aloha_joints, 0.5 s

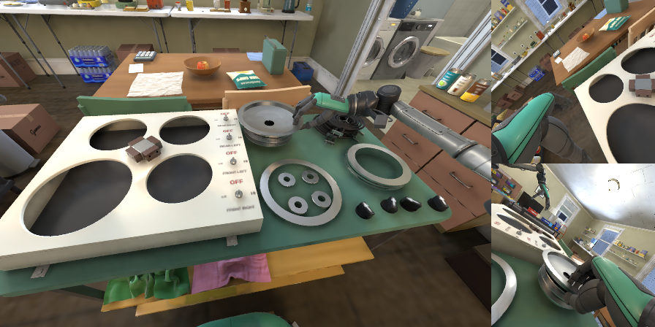R joints 73 60 -57 69 144 -62 -78, 627 -274 883, 21 53 -82, 37 73 57, 10, tips 15 33 124, 21 59 126, 4 58 126, -12 61 122, -28 61 110. L joints 89 82 -47 109 81 -84 25, 517 380 1024, 0 0 -100, -100 0 0, 96, tips 15 12 123, 21 -106 124, 4 -106 125, -13 -107 122, -28 -104 102. Torso joints 156. Base. Head -10 33. Camera 192 -15 1194, 67 -14 -73, -17 -98 4
[1.556, 1.434, -0.825, 1.910, 1.418, -1.465, 0.441, 1.00, 0.015, 0.012, 0.123, 0.021, -0.106, 0.124, 0.004, -0.106, 0.125, -0.013, -0.107, 0.122, -0.028, -0.104, 0.102, 1.282, 1.046, -1.003, 1.208, 2.513, -1.086, -1.362, 0.11, 0.015, 0.033, 0.124, 0.021, 0.059, 0.126, 0.004, 0.058, 0.126, -0.012, 0.061, 0.122, -0.028, 0.061, 0.110, 0.156, 0.000, 0.000, 0.000, -0.174, 0.576]

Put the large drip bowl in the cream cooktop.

[1.556, 1.432, -0.825, 1.910, 1.417, -1.466, 0.441, 1.00, 0.015, 0.012, 0.123, 0.021, -0.106, 0.124, 0.004, -0.106, 0.125, -0.013, -0.107, 0.122, -0.028, -0.104, 0.102, 1.282, 1.046, -1.003, 1.206, 2.514, -1.087, -1.362, 0.00, 0.016, 0.042, 0.122, 0.021, 0.050, 0.125, 0.004, 0.051, 0.125, -0.012, 0.059, 0.121, -0.027, 0.050, 0.110, 0.156, 0.000, 0.000, 0.000, -0.173, 0.575]
